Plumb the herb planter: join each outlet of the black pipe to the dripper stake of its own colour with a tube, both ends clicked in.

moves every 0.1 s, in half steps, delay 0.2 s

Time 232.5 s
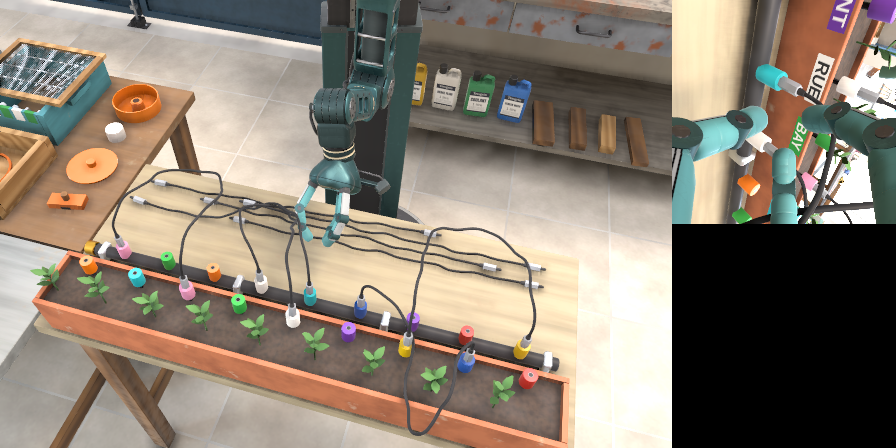C552 R495714416475561425458423452030t500478652i520512652m480512652e521697504

R409514586529492560500
R404530572541488559500
R405536564548486556500
R409538559552484551500
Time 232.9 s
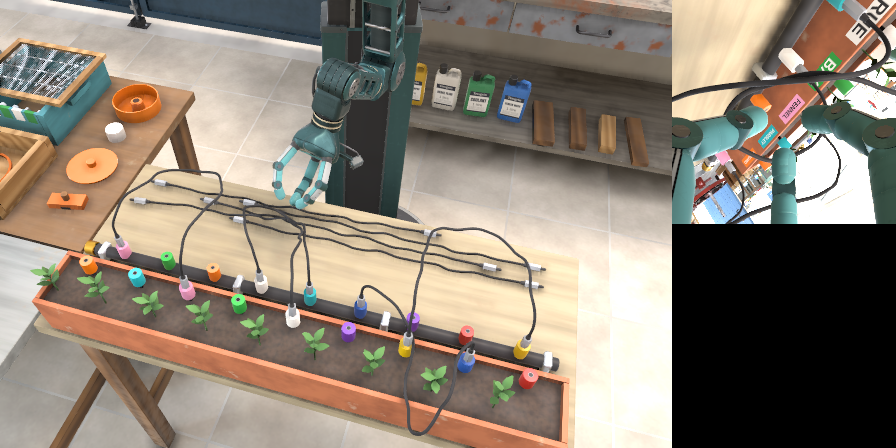C552 R478712437456557431493421439030t500478652i520512652m480512652e527696518

R416536554554484547500
R422534552557482545500
R426530548559478541500
R431528545561478537500
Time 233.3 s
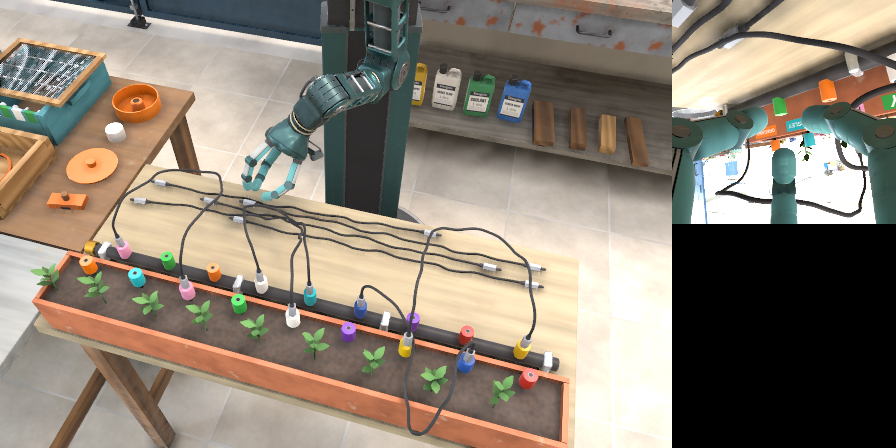C552 R459720450442563448526453416030t500478652i520512652m480512652e530695519

R436526541563478533500
R438524537564476527500
R439522535565476525500
R441522531566476523500
